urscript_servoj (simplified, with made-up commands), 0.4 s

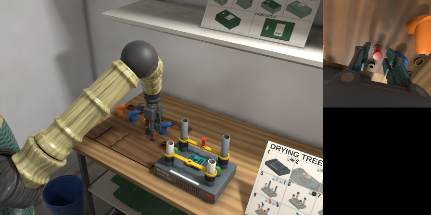R joints 131 21 23 98 -45 -46 -56, 781 -209 71, 0 0 -100, 100 0 0, 44. Torso joints 592. Camera -209 -933 988, 70 47 -54, 56 -83 0
servoj([2.2816, 0.3648, 0.3979, 1.7156, -0.7819, -0.8075, -0.9711])
rq_move(155)
set_torso([0.592])

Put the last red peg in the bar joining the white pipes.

servoj([2.2817, 0.3655, 0.3984, 1.7144, -0.7810, -0.8091, -0.9726])
rq_move(230)
